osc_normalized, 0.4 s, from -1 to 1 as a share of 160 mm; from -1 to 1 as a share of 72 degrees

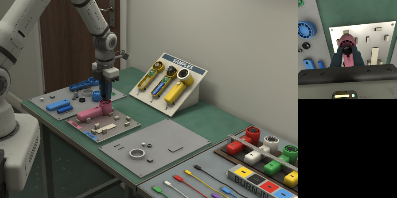R 482 -311 87, 0 0 -100, -75 -66 0, 24. Base. Camera -1230 -451 942, 89 -1 -45, 0 -100 2

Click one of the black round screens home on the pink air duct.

[0.002, 0.005, -0.017, 0.000, 0.000, 0.000, 0.65, 0.000, 0.000, 0.000]
